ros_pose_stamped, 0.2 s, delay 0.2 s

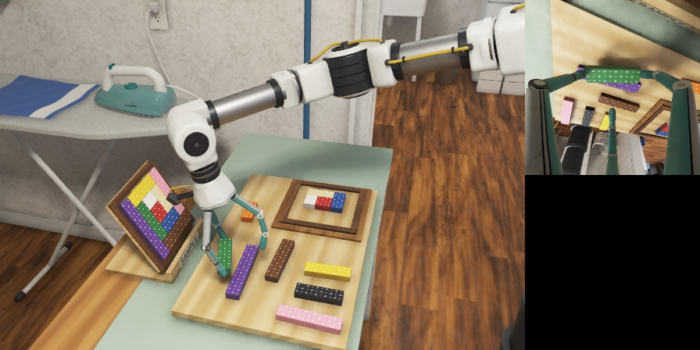R 602 -140 84, -22 -4 -97, -33 -94 12, 106, tips 0 -62 199, 53 33 200, -47 27 199. Base. Camera 421 666 801, 12 -83 -54, -99 -12 -4
pose: {position: {x: 0.6019, y: -0.1403, z: 0.0842}, orientation: {x: 0.978, y: -0.173, z: -0.107, w: 0.041}}
gripper: {position: 0.1057}
thumb: {thumb_x: 0.0000, thumb_y: -0.0616, thumb_z: 0.1993}
index: {index_x: 0.0532, index_y: 0.0328, index_z: 0.1997}
middle: {middle_x: -0.0467, middle_y: 0.0266, middle_z: 0.1994}
base: {forward: 0.0000, left: 0.0000, turn_left: 0.000}

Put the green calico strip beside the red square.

pose: {position: {x: 0.5541, y: -0.2043, z: 0.0850}, orientation: {x: 0.993, y: -0.012, z: -0.105, w: 0.057}}
gripper: {position: 0.0913}
thumb: {thumb_x: 0.0000, thumb_y: -0.0565, thumb_z: 0.1995}
index: {index_x: 0.0480, index_y: 0.0272, index_z: 0.1998}
middle: {middle_x: -0.0464, middle_y: 0.0264, middle_z: 0.1994}
